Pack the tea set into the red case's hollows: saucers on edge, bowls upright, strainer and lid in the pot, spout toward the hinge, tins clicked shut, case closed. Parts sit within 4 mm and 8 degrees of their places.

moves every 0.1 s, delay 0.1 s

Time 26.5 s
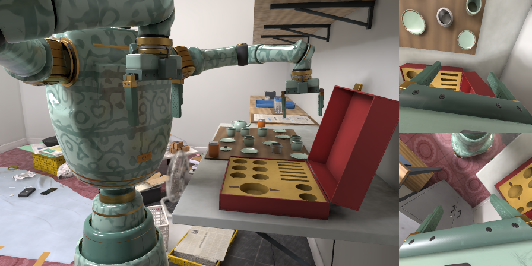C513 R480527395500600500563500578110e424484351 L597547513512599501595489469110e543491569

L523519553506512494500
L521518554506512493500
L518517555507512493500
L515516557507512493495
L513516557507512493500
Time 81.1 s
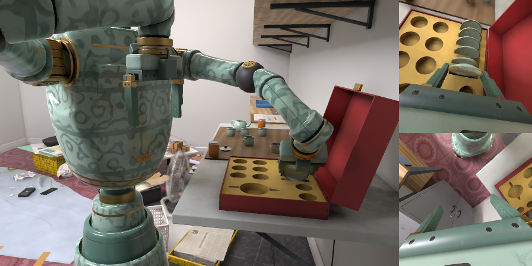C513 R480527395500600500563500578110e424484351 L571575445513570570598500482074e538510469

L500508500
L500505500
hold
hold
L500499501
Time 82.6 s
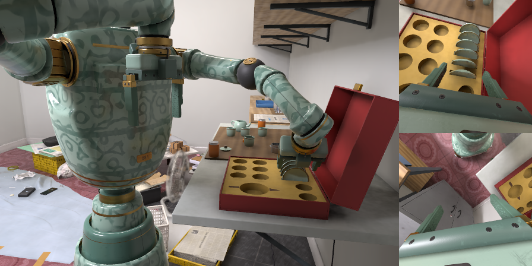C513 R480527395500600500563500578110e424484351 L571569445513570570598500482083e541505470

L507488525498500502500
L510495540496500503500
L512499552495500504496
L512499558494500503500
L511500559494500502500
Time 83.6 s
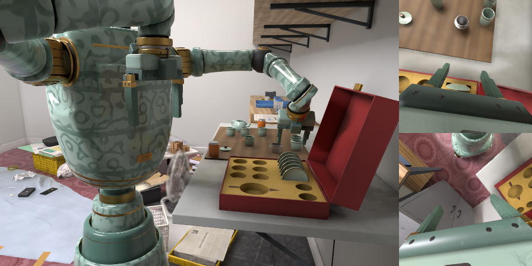C513 R480527395500600500563500578110e424484351 L582565497509583555598503479072e559494529

L517505558496499501492
L520505557497499501500
L522505555497499501500
L525505554497499501500
L526504554497498500500
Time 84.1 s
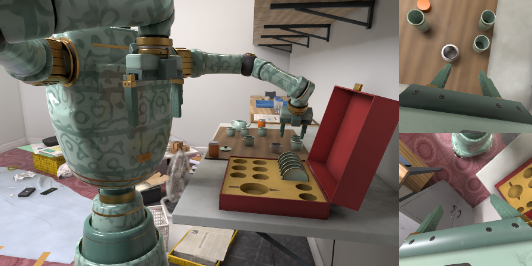C513 R480527395500600500563500578110e424484351 L594568531505588547598504481064e549499561

L527504554496499499500
L526505554496499499500
L523505553497499499500
L521504550497500498500
L516502540497500498500
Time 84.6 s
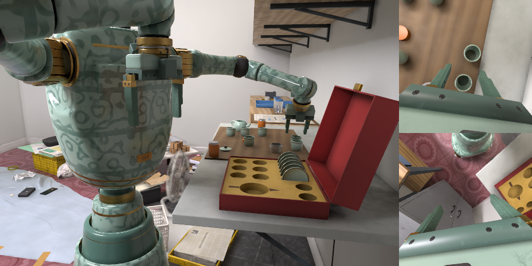C513 R480527395500600500563500578110e424484351 L607571561505591541599502483064e542500570

L510501528498500498500
L505501513
hold
L500499500
hold
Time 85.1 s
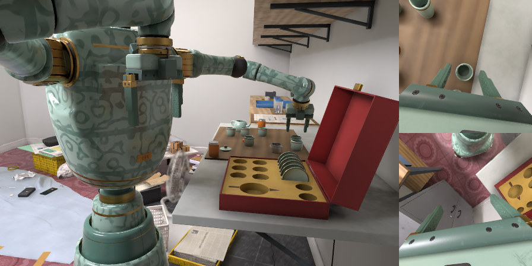C513 R480527395500600500563500578110e424484351 L609571569506592540599500483064e541501572

hold
hold
L500500499
hold
L500499499
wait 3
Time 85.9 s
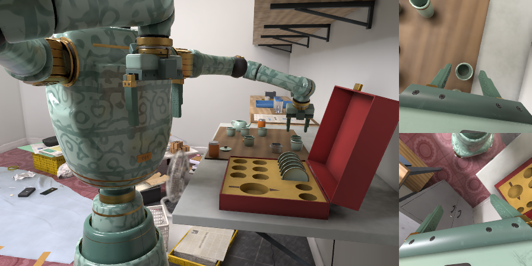C513 R480527395500600500563500578110e424484351 L610571568507592540599500483064e541501572

L499506501
L500513501
L500519501
L500520500500500499500
L499516500
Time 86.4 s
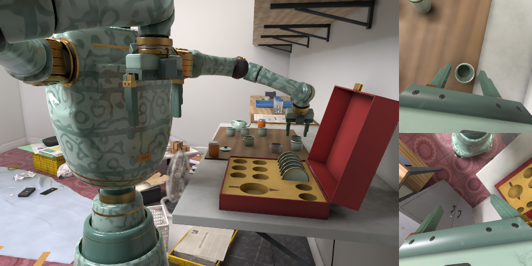C513 R480527395500600500563500578110e424484351 L610578569506591540599500483064e542502570

L499509500500500500470
L500504500
hold
hold
L499498500
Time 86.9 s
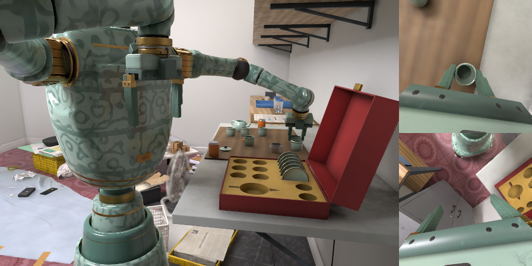C513 R480527395500600500563500578110e424484351 L610582569507591540599500483045e543503569

L499489497
L497477493499500500500
L493468482498500500500
L489465472498501500500
L485474462501500499500
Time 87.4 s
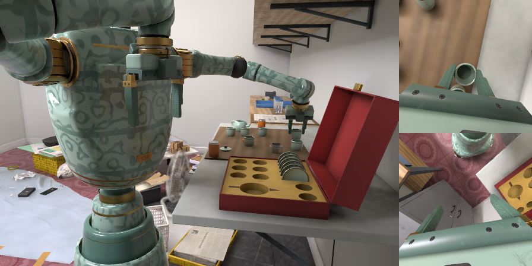C513 R480527396500600500563500578110e424484351 L608571563507592538599499483045e541501572

L479486458504499499500
L469496459503499499500
L459502462501498499500
L454503463499499501500e502497499
L455502460498499502500
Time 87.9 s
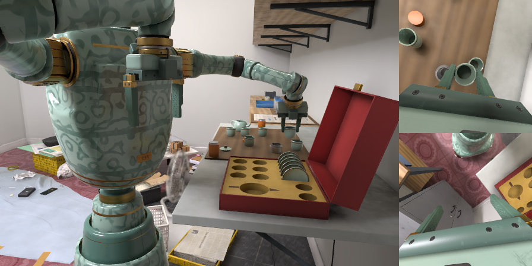C513 R480527396500600500563500578110e424484351 L589566539510591541599497484045e541499572

L461501454498499502500
L466501450499500503500
L468500448500501503500
L467500448e522496463
L465500450e521493458
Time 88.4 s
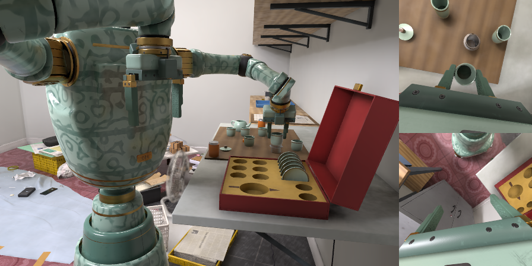C513 R480527395500600500563500578110e424484351 L573567515507591540599499483045e548499562

L464501452500500501500
L465503452
L468504454
L475506464
L484507476
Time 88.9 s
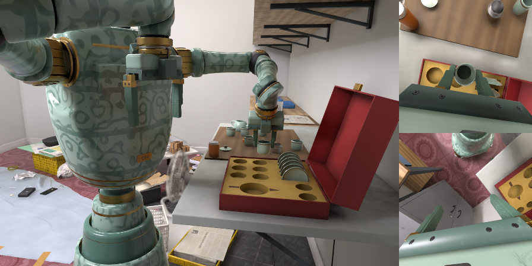C513 R480527395500600500563500578110e424484351 L556568489508591541599499483045e558496538

L491505488
L497502496
hold
hold
L499504500
L499509501
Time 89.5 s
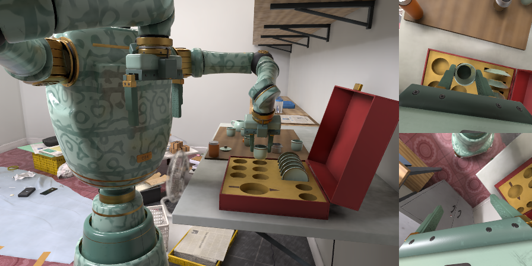C513 R480527395500600500563500578110e424484351 L553570484507591540599500483045e559497530

L500512501
L500513500
L500511500
L499508500
L499504500
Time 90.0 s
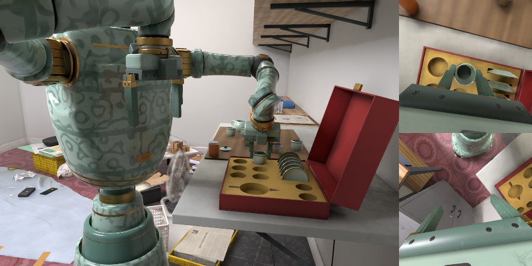C513 R480527395500600500563500578110e424484351 L553577485507591540599500483045e559501530

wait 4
L500499501
hold
hold
hold
L500500501500500500510
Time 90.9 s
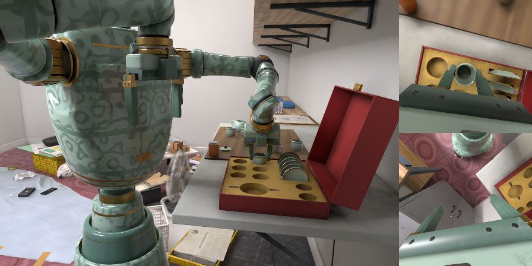C513 R480527395500600500563500578110e424484351 L553577485507591540599500483045e559501530

hold
hold
L499499500
L499494500
L499485500
L501480505
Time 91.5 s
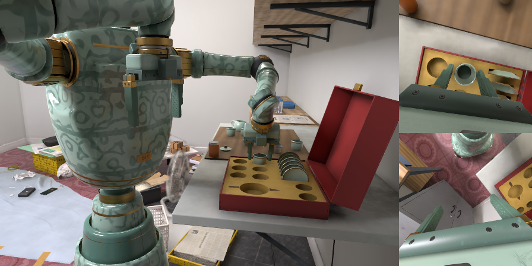C513 R480527395500600500563500578110e424484351 L552575485507591540599500483055e559500530

L504481512500500501500
L509487525
L514493540500500501500
L518498551
L519500556501500501500
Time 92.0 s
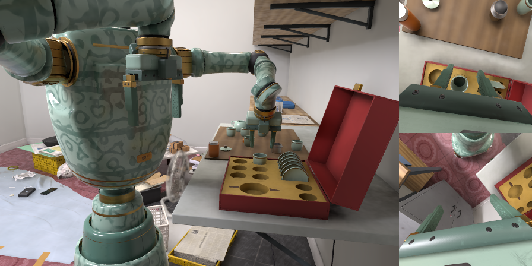C513 R480527395500600500563500578110e424484351 L557568498506592539599501483055e554497549

L518501558501500502500
L518502559
L518503560501499500504
L517503561
L515502560500500500508
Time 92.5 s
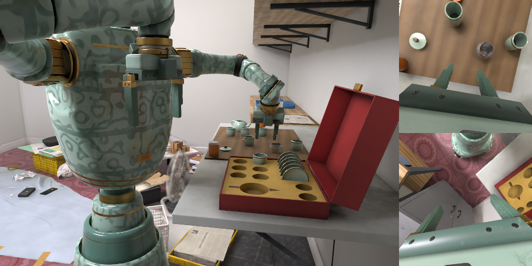C513 R480527395500600500563500578110e424484351 L567570531503592540599504484060e537500576

L514501561
L514501561
L514501561501500499500e469503523
L513502562e470505519
L512502561e472505516
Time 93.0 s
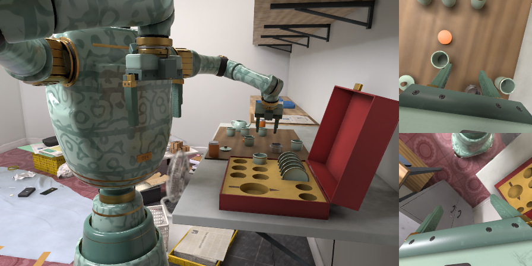C513 R480527395500600500563500578110e424484351 L574570564503592539599504484063e519501590

L511501561e476505512
L510501562501501498500e478506510
L510501561e480506508
L509501560500501497500e485506506
L507500553e491506503
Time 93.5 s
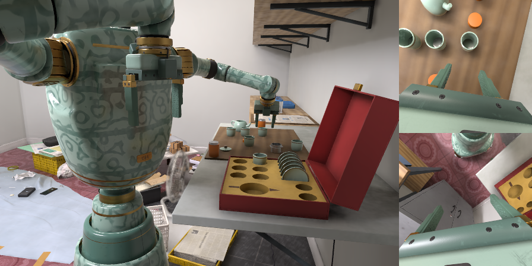C513 R480527395500600500563500578110e424484351 L579572597504592539599503483063e508504594

L504500539501500498500
L502500523
L502499509
hold
hold
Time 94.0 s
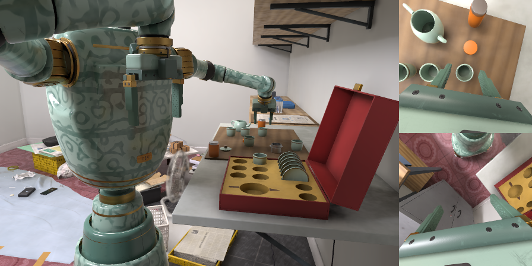C513 R480527395500600500563500578110e424484351 L581572612506592539599501483063e507505595

hold
L500499500
L500500500
L500506499
L500512497500501499500
L500517498
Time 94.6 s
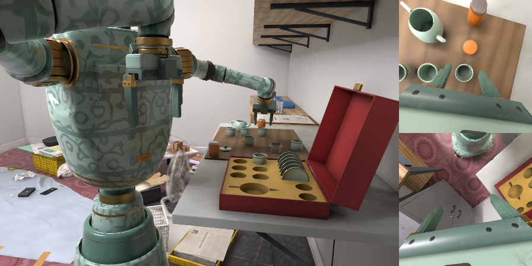C513 R480527395500600500563500578110e424484351 L581574612507591540599500483063e507505595

L500518500
L500514500e504504499
L500509499500500500471e502504499
L499504500
L499501500
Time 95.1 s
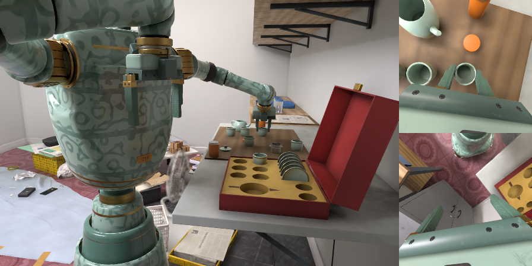C513 R480527395500600500563500578110e424485351 L581581611507591540598500482045e509506594

hold
L500500500
L500492496
L499483490
L499478475
L499477460
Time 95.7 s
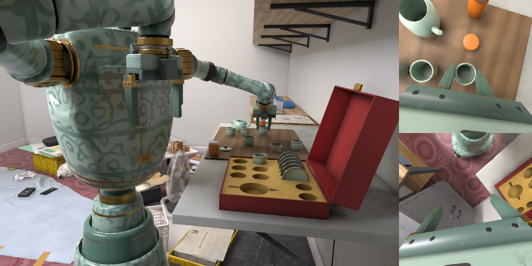C513 R480527396500600500563500578110e424485351 L581578609508591540598500482045e508506594

L498479450e507495498
L497482443e512496495
L496486440e519494492
L494489439e522494490
L493492439e527495486
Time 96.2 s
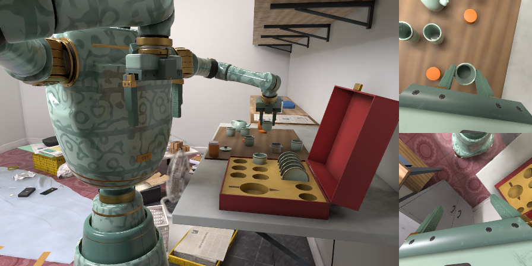C513 R480527396500600500563500578110e424484351 L580567579508591540598499482045e515502592

L491494439
L490496439
L489497438
L487498438
L486497439
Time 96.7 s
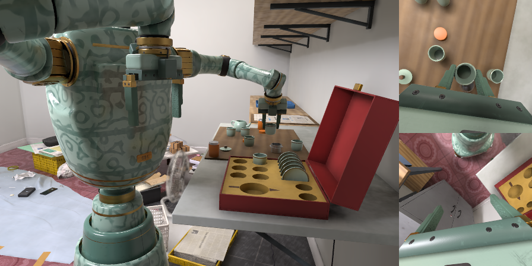C513 R480527395500600500563500578110e424484351 L575564545508591540598499482045e533499580

L486496439499501501500
L486495439
L484493440e532494454
L483492440e529489452
L482491441
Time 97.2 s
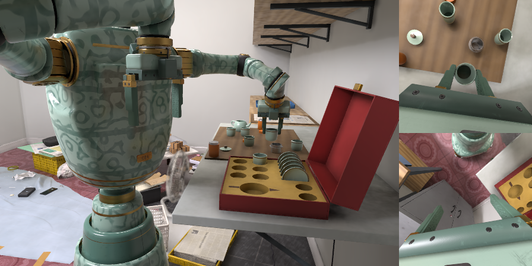C513 R480527395500600500563500578110e424484351 L569562515508591540598500481045e548498562

L481492442
L479496442
L477501443
L475511448
L476521456499499500500
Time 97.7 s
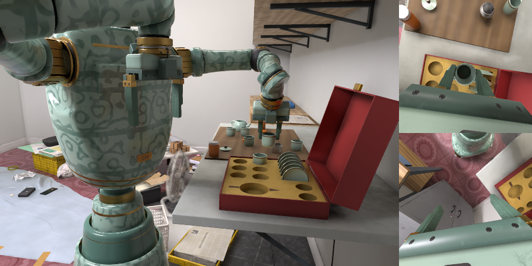C513 R480527395500600500563500578110e424484351 L557560480508591541598500481045e559493525

L481524469
L487521482
L493512493
L498504498
hold
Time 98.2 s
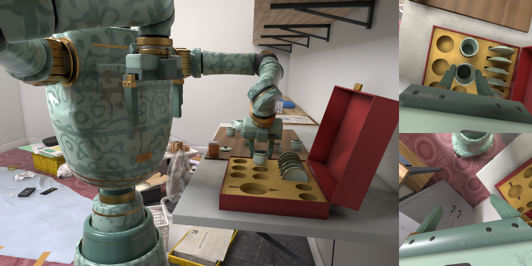C513 R480527395500600500563500578110e424484351 L550570468508591540598499482044e559499514

hold
L501503501
L501507501
L500511500
L500513500
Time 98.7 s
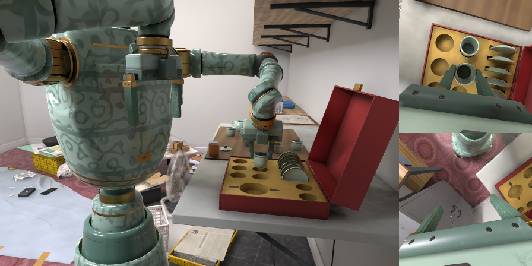C513 R480527395500600500563500578110e424484351 L550572468508591540598500482045e559501514

L500511500500500500500
L499508500
L499504500
hold
hold
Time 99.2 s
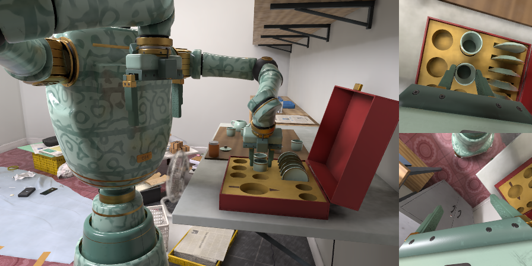C513 R480527395500600500563500578110e424484351 L550577468507591540598500483044e559503514

L500499501500500500510
hold
hold
hold
L500498500
L499490500
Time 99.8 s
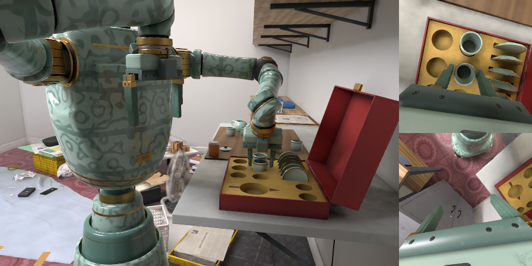C513 R480527395500600500563500578110e424484351 L550577468507591540598500482054e559503514

L500481501
L502480507
L505483516501500501500
L507491532501499502500
L508498545501499503500
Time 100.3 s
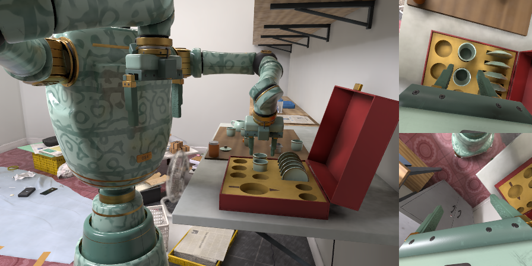C513 R480527395500600500563500578110e424484351 L552568473507591540598501482054e560498518

L512504553501499503500e495507554
L517507555501499502505
L526508552
L535506547500500500504
L541504544
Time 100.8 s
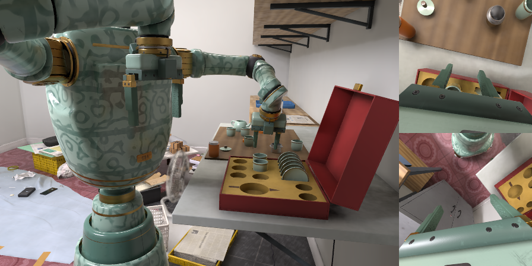C513 R480527395500600500563500578110e424484351 L562571501502591541599505484064e556500546

L543501543
L543499543500500498500
L543499543
L543500544501501498500
L542500544501501498500
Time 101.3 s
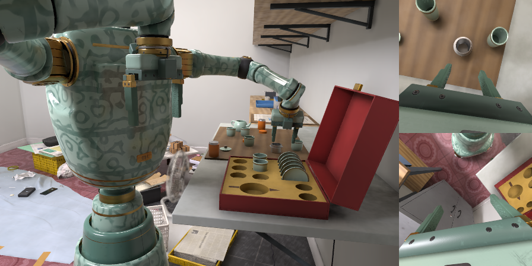C513 R480527395500600500563500578110e424484351 L587572528503591540599504484063e547502564

L540499543500500497500
L537499542
L529499534500501498500
L520499523500501498500
L511498511
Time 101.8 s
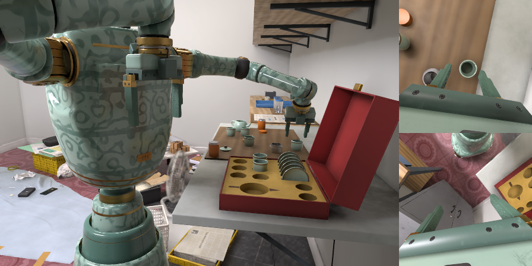C513 R480527395500600500563500578110e424484351 L604572548505591540599501483063e544502567

hold
hold
hold
L500500500
hold
L499503499500500499500
